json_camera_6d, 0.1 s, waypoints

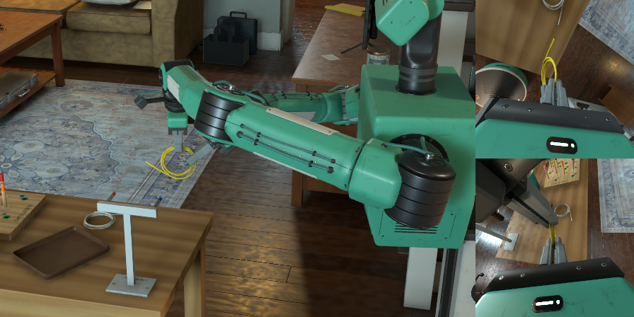R -116 2 2016, -78 61 12, -5 -25 97, 5. L -150 -32 2004, -4 79 61, -5 -61 79, 3. Camera 1781, 1 -91 -41
{"right": {"position": [-0.116, 0.002, 2.016], "rotation": [-0.623, -0.747, -0.231, -0.055, -0.253, 0.966], "gripper": 0.005}, "left": {"position": [-0.150, -0.032, 2.004], "rotation": [-0.998, -0.002, -0.061, -0.047, -0.611, 0.790], "gripper": 0.003}}

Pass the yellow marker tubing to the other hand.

{"right": {"position": [-0.117, 0.003, 2.016], "rotation": [-0.620, -0.749, -0.233, -0.055, -0.255, 0.965], "gripper": 0.000}, "left": {"position": [-0.151, -0.031, 2.004], "rotation": [-0.999, -0.004, -0.052, -0.039, -0.608, 0.793], "gripper": 0.000}}
